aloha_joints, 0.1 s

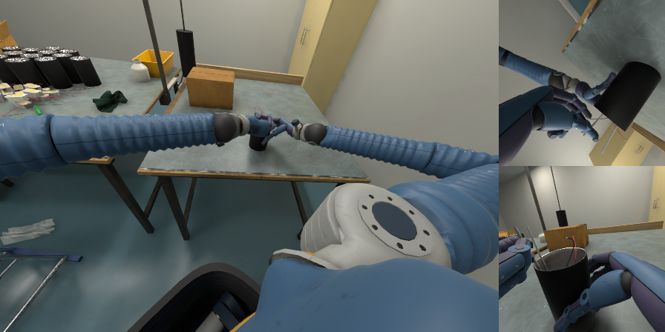R joints 100 123 -107 129 -142 11 -76, 471 -637 70, 64 52 -57, 70 -70 15, 92, tips 15 -15 141, 23 93 142, 6 90 142, -11 85 137. L joints 100 -10 -96 99 23 -14 -31, 459 -574 182, 51 -86 -7, 84 48 26, 23, tips 15 -23 144, 24 -60 142, 7 -60 142, -9 -31 70. Torso joints 222. Camera 120 -72 504, 41 -58 -70, -74 -66 12
[1.745, -0.177, -1.679, 1.726, 0.410, -0.250, -0.549, 0.19, 0.015, -0.023, 0.144, 0.024, -0.060, 0.142, 0.007, -0.060, 0.142, -0.009, -0.031, 0.070, 1.739, 2.143, -1.864, 2.252, -2.486, 0.200, -1.330, 0.79, 0.015, -0.015, 0.141, 0.023, 0.093, 0.142, 0.006, 0.090, 0.142, -0.011, 0.085, 0.137, 0.222]

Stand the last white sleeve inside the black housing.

[1.766, -0.169, -1.674, 1.736, 0.423, -0.250, -0.542, 0.19, 0.015, -0.023, 0.144, 0.024, -0.060, 0.142, 0.007, -0.060, 0.142, -0.009, -0.031, 0.070, 1.739, 2.143, -1.863, 2.252, -2.486, 0.200, -1.330, 0.66, 0.015, -0.011, 0.142, 0.023, 0.089, 0.142, 0.006, 0.089, 0.142, -0.011, 0.085, 0.138, 0.222]
